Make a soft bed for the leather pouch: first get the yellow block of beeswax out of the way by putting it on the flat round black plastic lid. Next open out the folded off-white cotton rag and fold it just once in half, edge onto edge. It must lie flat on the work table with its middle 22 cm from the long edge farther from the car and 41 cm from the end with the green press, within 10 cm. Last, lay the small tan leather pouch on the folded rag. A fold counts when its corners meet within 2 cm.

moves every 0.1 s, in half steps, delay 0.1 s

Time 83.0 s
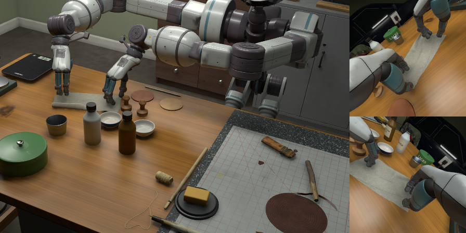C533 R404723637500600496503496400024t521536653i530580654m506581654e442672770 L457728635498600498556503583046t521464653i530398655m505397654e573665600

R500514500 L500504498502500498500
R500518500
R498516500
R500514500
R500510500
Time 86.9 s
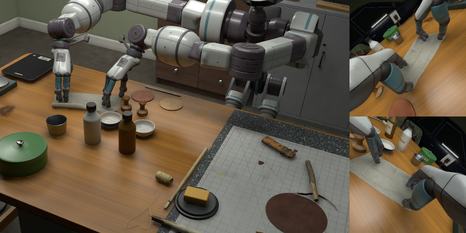C533 R404727637500600498503498400046t521536654i530602655m506602654e441670769 L457728635499600499556501583073t522464653i529372654m506369654e573665600

R498504500500500500500
Ri500510500m500510500
Ri499504501m500514501
Ri499503501m500514501
Ri500501501m500514500
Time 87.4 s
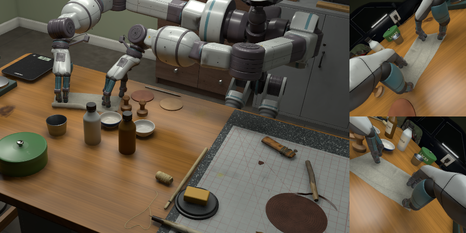C533 R404727637500600498503498400054t521536654i529608655m506613655e441670769 L457728635499600499556501583073t522464653i529372654m506369654e573665600

Ri500504500m500513499
Ri500504500m500510499
Ri500504500
hold
Ri500503500
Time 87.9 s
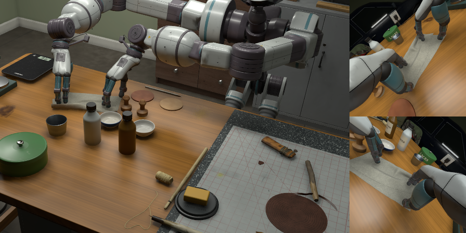C533 R404727637500600498503498400064t521536654i529613656m506628654e441670769 L457728635499600499556501583073t522464653i529372654m506369654e573665600

Ri500503500
Ri500503500
Ri500503500
Ri500503500
Ri500503500 L498502500
Ri500504500 L498496500
Ri500504499 L500488500
Ri500506498 L500482500
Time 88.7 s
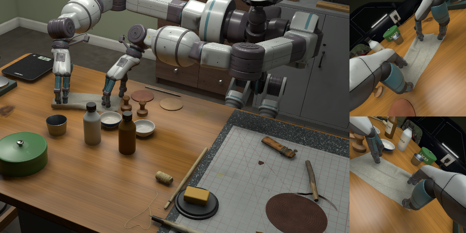C533 R404727637500600498503498400069t521536654i529621656m506628654e441670769 L457727635500600499556501583073t522464653i529372654m506369654e573665600

Ri500505498 L500482500
Ri500506498
Ri501506498
Ri501506498
hold
Lt500505500i500502500m500502500
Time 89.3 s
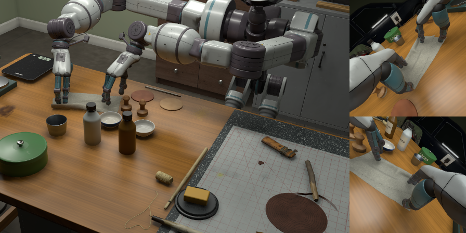C533 R404727637500600498503498400069t521536654i530623656m506628654e441670769 L457724635499600499556501583073t522464653i529372654m506369654e573664600

Ri500506498 L498498500500498500500t500502500i500505500m500506500
L498496500500496500500t500502500i500507500m500509500
L496496500500492500500t500502500i501506499m500510500e493488509
Re500508500 L494500501500486500500m500511500e490492515
L492500503498484500500t500501500i500505499m500511500
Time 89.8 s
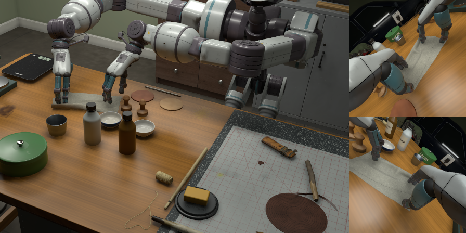C533 R404727637500600498503498400070t521535654i530625655m506628654e441670769 L457723635499600499553502585066t521468653i530383655m506380654e573663601

L492502503500482500500t500497500i500507500m500511500
L490500501500480500500t500496500i500510500m500511500
L492502501500480500500t500501500i500511500m500511500
L490502503500482500500t500501500i500511500m500511500
L490502501500482500500t499500500i500511500m500511500
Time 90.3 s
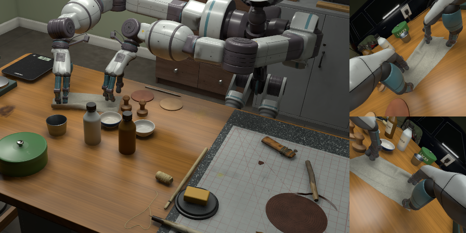C533 R404727637500600498503498400071t521535654i530625655m506628654e441670769 L455723636499600499538502593050t521467653i530396655m506398654e568663606

L492504503498484500500t500499500i500511500m500511500
L494504501498486500500i500511500m500511500
L496504500500490500500t500498500i500511500m500511500
L496504500500492500500t500498500i500511500m500510500
Lt500498500i500506500m500505500
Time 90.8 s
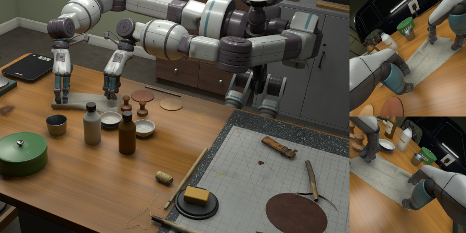C533 R404727637500600498503498400070t521536654i530625655m506628654e441670769 L453724636499600498526502597031t521466653i530413655m506415654e563664610

L498502500t500501500i500502500m499500500
Lt501495499i500504499m500501500
L500504498t500499500i500502500
Lt500497499i500503499
L500506500t500494499i500505499m500502499
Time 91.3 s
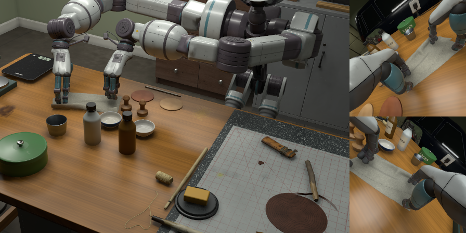C533 R404727637500600498503498400070t521536654i530625655m506628654e441670769 L453725636499600498524502597023t522463653i530420655m506419654e563665611

L498506500t500501500i500499500m500501500
L498506500i500498501e498498502
Le498496502
hold
hold
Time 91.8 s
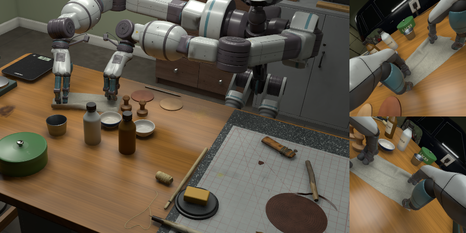C533 R404727637500600498503498400070t521536654i530625655m506628654e441670769 L453726636499600498525502597023t521463653i530419655m506420654e563665611

L500504500
L502510502
L502512502
L500510500
hold
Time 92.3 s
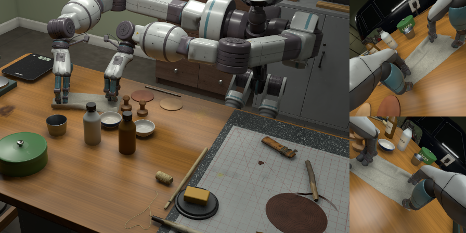C533 R404727637500600498503498400071t521536654i530625655m506628654e441670769 L453727637499600498525502597023t521464653i530419655m506420654e563666611

hold
Li500494499m500492500
Li500493500
Li500492500m500492500
Li500490500m500491500
Li500490500m500491500
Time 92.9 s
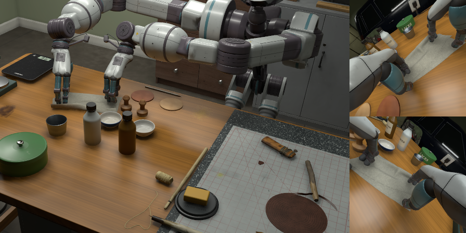C533 R404727637500600498503498400071t521536654i530625655m506628654e441670769 L453728637499600498525502597031t521464653i530412655m506412654e563666611

Li500490500m500490500
Li500492500m500491500
hold
Li500497500
hold
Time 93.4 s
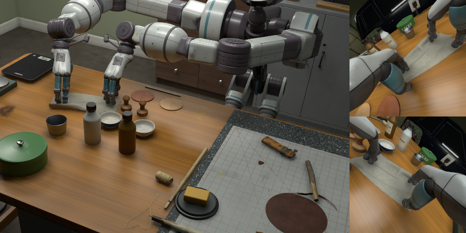C533 R404727637500600498503498400071t521536654i530625655m506628654e441670769 L453728637499600498525502597045t521464653i530399655m506398654e563666611

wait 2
L498494500
L498488500
L500488500
L500496500
hold
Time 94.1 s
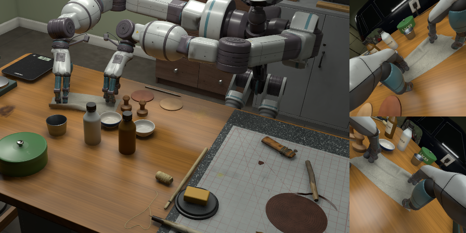C533 R404727637500600498503498400071t521536654i530625655m506628654e441670769 L453726637499600498525502597045t521464653i530398655m506398654e563665611

hold
Ri500503499
L500500498t500506500i500502500m500501500
L497498494i500505500m500505500
L495494488498500500500i500509500m500508500
L492496485i500510500m500510500
L492500483i500511500m500511500e498492502
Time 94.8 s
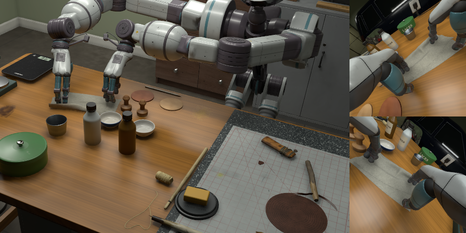C533 R404727637500600498503498400071t521536654i530626655m506628654e441670769 L453725636499600498524503597046t521469653i530403655m506403654e563665611

L490502481t500498500i500501500m500499500
L490500481t501489498i500504499m500500499
L492502485t500500501i500503500m500502500
L495502486
L495502492t500506501
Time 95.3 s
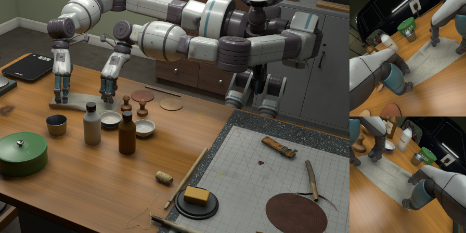C533 R404727637500600498503498400071t521536654i530626655m506628654e441670769 L451725631499600497525503597033t522464652i530413654m506409654e563664611

L498502496m500503500
L500504500
hold
hold
hold
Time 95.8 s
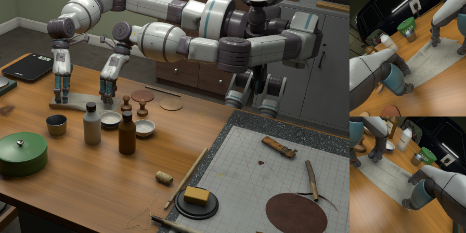C533 R404727637500600498503498400071t521535654i530626655m506628654e441670769 L450726630499600497525503597035t522470653i530414655m506414654e563665611

L498506500
L498510498
L498512498
L500510498
hold
L500504500
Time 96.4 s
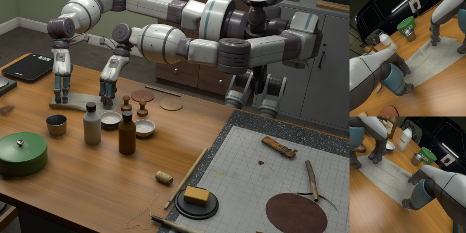C533 R404727637500600498503498400071t521536654i530626655m506628654e441670769 L450727630499600497525503597035t522470653i530414655m506414654e563666611

Lt499500500
hold
L500504500502500500500
hold
L500504498
Lt499501500
Li500491500m500491500
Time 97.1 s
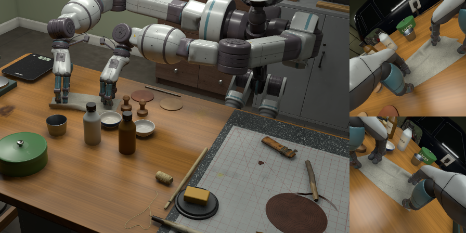C533 R404727637500600498503498400071t521536654i530626655m506628654e441670769 L450728630499600498524502597035t522469653i530414655m506414654e563666611

Li500490500
Li500490500m500490500
Li500489500m500490500
Li500491500m500491500
hold
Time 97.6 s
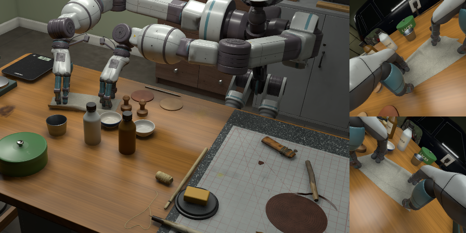C533 R404727637500600498503498400071t521536654i530626655m506628654e441670769 L450728630499600498524502597049t521470653i530400655m506401654e563666611

hold
hold
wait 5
Li500493500m500486501
hold
Li500494500m500486500
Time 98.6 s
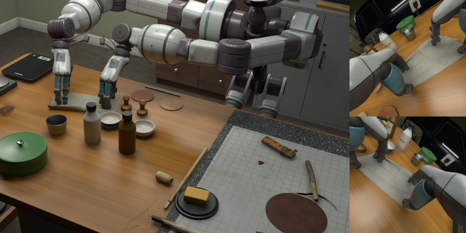C533 R404727637500600498503498400071t521536654i530626655m506628654e441670769 L450728630499600498524502597058t521470653i530393655m506390655e563666611

Li500496500m500486499
Lm500486499
Li500497500m500488499
Li500497501m500492500
Lm500494500
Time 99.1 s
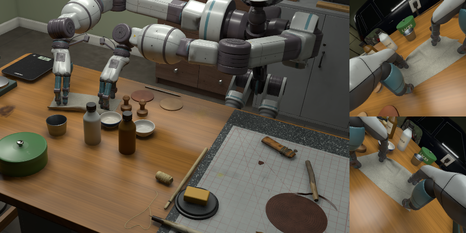C533 R404727637500600498503498400071t521536654i530626655m506628654e441670769 L450728630499600498524502597071t521470653i530386655m506370654e563666611

Li500497500m500497500
Li500495500
Li500495499
Li500495499
Li500495499
Li500497500
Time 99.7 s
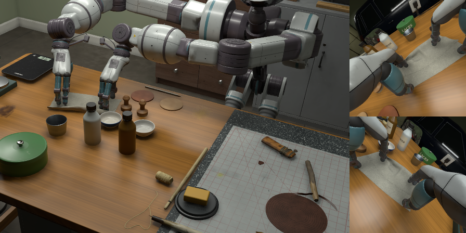C533 R404727637500600498503498400071t521536654i530626655m506628654e441670769 L450728630499600498524502597077t521470653i530379655m506366654e563666611

R500500500 L500498500i500498500
R500492500 L500490500i500497499
R498482500 L500480500i500496499
R500474500 L500472500
R500476500 L500476500
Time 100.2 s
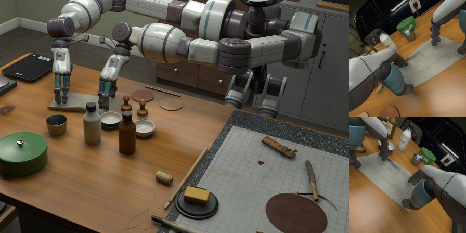C533 R404725637500600498503498400071t521535654i530626655m506628654e441670769 L450725630499600498525502597081t521470653i530372654m506366654e563665611

Li500498499
hold
L498502500i500499500
Li500501501
R502496500500502500500t500499500i500499500m500496500 L502496500502502500500t501504500i499510501m500507500e504490498
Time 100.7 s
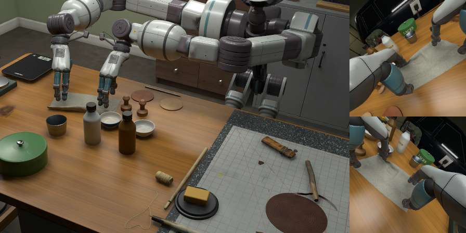C533 R404723637500600498503498400071t521535654i530626655m506628654e442670769 L450723630499600498524502597082t521470653i530370653m506366654e563664611

R500490500502506500500i500495500m500493500 L502490500502506500500t501500500i499513501m500511500
R498488500502506500500i500493499m500490500 L504488500500506500500t501496500i500513500m500513500
R498490500500504500500i500495498m500489500 L504492502500504498500t500495500i500510500m500512500
R498496502i500497498m500489500 L504496502t500495500i500510500m500511500
R496500502i500496499m500489500 L504498502t500502500i500511500m500511500
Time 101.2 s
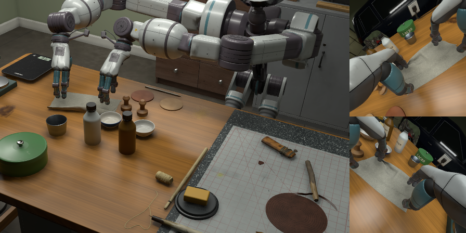C533 R404721637500600499500499400062t521535654i530616656m506618654e442669769 L451721630500600499528501596065t522468653i530386654m506380654e564662610

R496502502t500496499i500493500m500489500 L506500499t500502500i500511500m500511500
Ri500490500m500489500 L506502499t500501500i500511500m500511500
R498502502i500490500m500489500 L506504499t500501500i500511500m500511500
R496504502t500495500i500489500m500489500 L506504501t499500500i500511500m500511500
R496506502t500495500i500489500m500489500 L504504500t500499500i500511500m500511500
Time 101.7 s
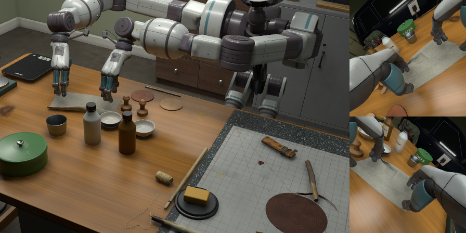C533 R403721638500600498500498400051t521531653i530606655m506600654e442670770 L452721630500600499528501596048t521469653i530403654m506397654e565662609

R498504500t500495500i500489500m500489500 L504504500i500511500m500511500
R498504500t500496500i500489500m500489500 L502504500t500498500i500505500m500511500
R500504500i500489500m500495500 L502506500t500498500i500504500m500510500
R500506500i500490500m500495500 L500506500m500499500
R500506500t501506499i500498499m500499499 L500506500t501490498i500508499m500500499
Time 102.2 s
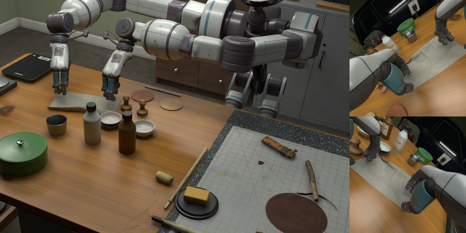C533 R403722638500600498499498400041t521525653i529588655m506584654e442671770 L453722630500600499528501596032t521467653i530416655m506415654e566663608

R500504500t501501500i500499500m500499500 L500504500t500499500i500501500m500502500
R500504500t500503500i500498500m500499500 L500504500t500497499i500502499m500503500
R500504500t500503501 L500504500t501492498i500505499m500505500
R500504500 L500504500t500502501i500498501m500500501
Rt500505500 Lt500503501i500498501
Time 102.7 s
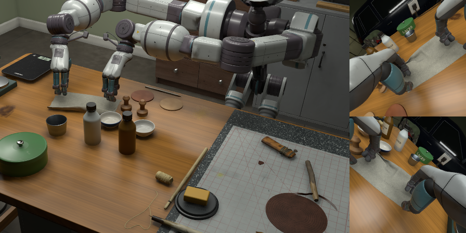C533 R403723638500600499499499400034t521528653i529582654m506582654e442671770 L453723630500600499528501596022t522461652i530422654m506417654e566664608

Ri500499500 Lt499507502i500495501m500500501
R500500500t501511498i500493499m500496499
Rt500501500i501500500m499500500 Lt500502500
Rt500501500i500499500m500499500
R500504500t499497501i500504501m500502501 L500504498
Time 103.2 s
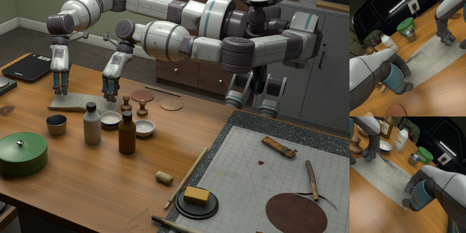C533 R403724638500600499500499400021t522537652i530578654m506580654e442671770 L453723630500600499528501596027t521465653i530418655m506418655e566664608

R500508500 L500512496
R500514502 L498516496
R500516500 L498516496
R500514500 L500514498
R500512500 L500512500
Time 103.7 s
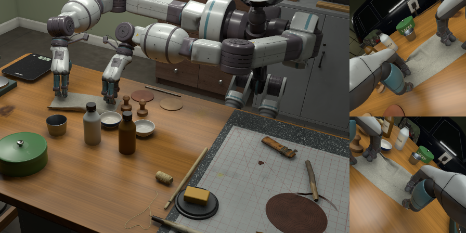C533 R403726638500600499500499400027t521534653i530582655m506582655e442672770 L453726630500600499528501596027t521466653i530418655m506418655e565665608

R500508500 L500508500
hold
L500504500m500501499
hold
hold
R500504498t500503500i500497500m500498500 L500504498t500499500i500503500m500502500
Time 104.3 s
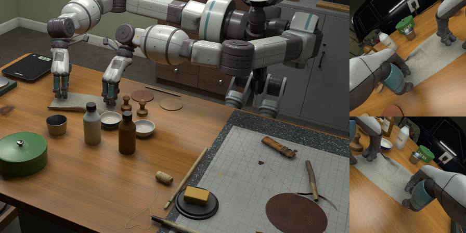C533 R403727638500600498500498400027t521534653i530582655m506581655e442672770 L453728629500600499528501596027t521466653i530418655m506419654e565666608

R499506494t500506500i500494500m500495500 L498504496t500496500i500505500m500504500
R499506492i500494500m500495500 L497504494i500505500
R499506494t500505500i500494500m500495500 L497506494t500496500i500506500m500504500
R499506494t500505500i500494500m500495500 L497506492t500496500i500506500m500504500
R499506494i500494500m500495500 L497506494i500506500m500504500
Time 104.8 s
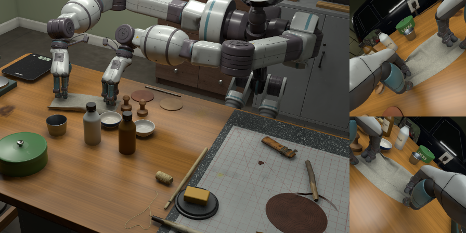C533 R403727637500600498500498400014t521540653i530575655m506575654e441669768 L453728628500600499528501596017t521462653i530424655m506423654e565666608

R499506494t500505500i500493500m500495500 L497506494t500496500i500506499m500504500
R499506494t500505500i500493499m500495500 L497506494t500496500i500506499m500504500
Rt500505500i500493499m500495500 Lt500496500i500506500m500504500
Rt500505500i500493499m500495500 Lt500496500m500504500
R498506500t500505500m500495500 Lt500496500i500505500m500504500
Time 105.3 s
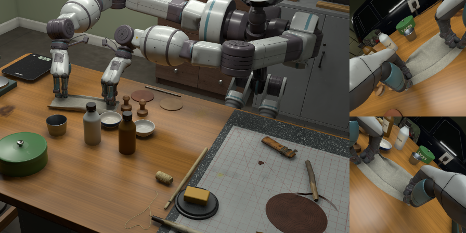C533 R403727635500600498500498400000t521546654i530565655m506567654e441666767 L452728627500600499528501596004t522456653i530432655m506430654e566667607

Rt500506499i500495499m500495500 Lt500496500i500506499m500504500
Rt500503499i500497499m500498500 Lt500496500i500506499m500504500
Rt501513496i500491497m500497498 Lt500495500i500503500m500504501
Rt502523492i499485494m500494496 Lt500494499i500501499m500504500
Rt503530488i499480491m501492495 Lt500497499i500504499m499500500
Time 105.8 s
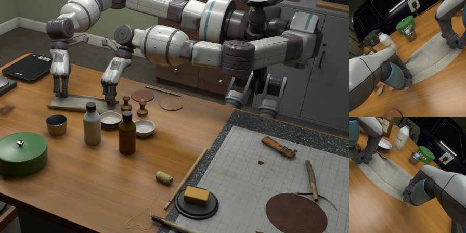C533 R403727636500600498500498400000t521548654i530563655m506563654e441666767 L452727627500600499528501596000t521453654i530436655m506437655e566667607

Lt501487496i500510496m500503498
Ri500481492 Lt502478492i499516494m500506497
R498494502500502500500 L498494498500502500500t503470488i498521491m501508496e506490497
R499476506502504500500 L497476494502506500500e508482495
R496452504502506500500 L495454490502508500500e510474495
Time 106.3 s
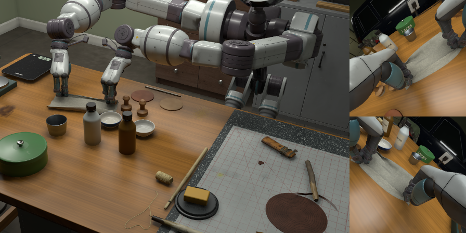C533 R403726636500600499499499400000t519551653i531559654m507563653e441667767 L452727626500600499529501596000t522451653i533436655m506439653e566666607

R494434497502506500500m500494497 L493434489500510500500t502473489e508466499
R493436493502506500500 L491438489500512500500e504470502
R491450493502506500500 L489450491502510500500e504476502
R494474497 L493474495
Rt503507498i498499498m499500500 L496488498
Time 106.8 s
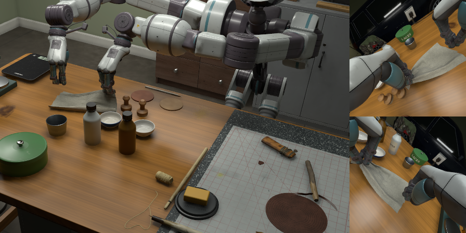C533 R401712635500600500493500400000t519553652i532559654m506562653e442660766 L450713624500600500537500593000t523451653i535437655m506439653e568659607

Rm499500500
Rt503508498i498497498m500499500
R500500500t503509497i499495498
Rt503503498i500498499m501500500
Rt502498500i500501501m500501501
Rt502499499i500501500
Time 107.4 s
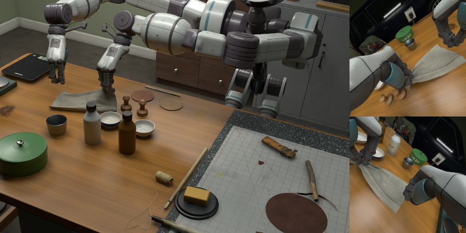C533 R401712635500600500493500400000t519553652i531563654m506563654e442659765 L450712624500600500537500593000t523451653i535437655m506439653e568658607

hold
Ri500499499
R502506502500502500500t501500500i500501500m500501500 L502508502
R502516504498506500500t501492501i501509501m500509500 L507522509498496500500
R505524506498510500500t501482501i501512500m500515500 L510536515498492500500
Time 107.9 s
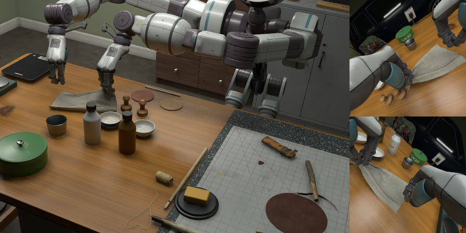C533 R401712635500600500493500400000t519551652i531564654m506564655e442659766 L450713624500600500537500593000t523451653i535437655m506439653e568659607

R507528505498510500500t501480501i500518501m500519500 L510544519500492500500
R507530505500510500500i499515500 L510544517500492500500
R507528505500510500500t500494500i499509500 L507536509500494500500e494512503
R507526507500510500500 L502530504500494500500
R507524505498510500500 L500526500500494500500
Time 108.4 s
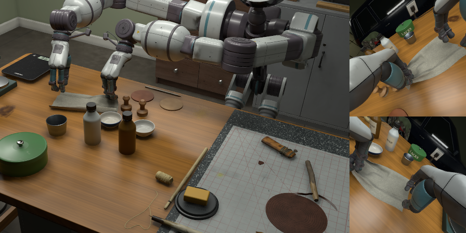C533 R402719637500600499484499401033t521531653i531585655m506585655e442668770 L452722628500600499531501595000t523451653i535437655m506439653e567663607

R504520504498508500500t501501501i499499500 L500522500
R502512502 L500510498
hold
hold
L500500500
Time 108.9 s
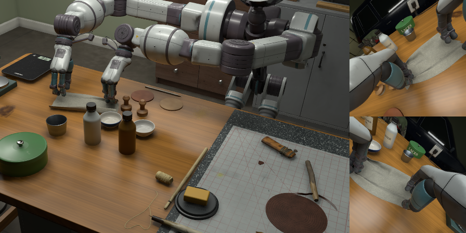C533 R403723637500600498479498402033t521531654i530584655m506585655e442678772 L452727628500600499528501596000t523451653i535437655m506439653e566665607

hold
hold
hold
L498500500
hold
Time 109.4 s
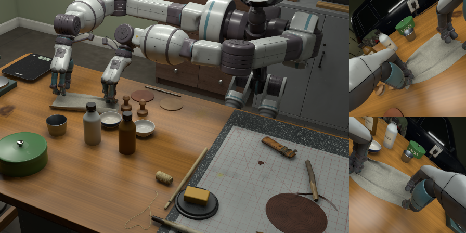C533 R403723638500600498479498402033t521532654i530584655m506585655e442678772 L452727628500600499528501596000t523451653i535437655m506439653e566666607

hold
hold
Lt501476490i494517492m500504497
Lt500492496i495505497m500493500
Lt499512500i497483501m500479502
Lt500522500i498480500m500476501
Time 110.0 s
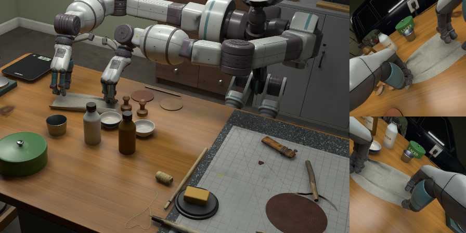C533 R403723638500600498479498402033t521532654i530584655m506585655e442678772 L452727628500600499528501596000t522450653i532435656m506437653e566666608

Lt501524501i498479500m500481501
Lt500513500i499488498
Lt500504500i500496499m500497500
hold
hold
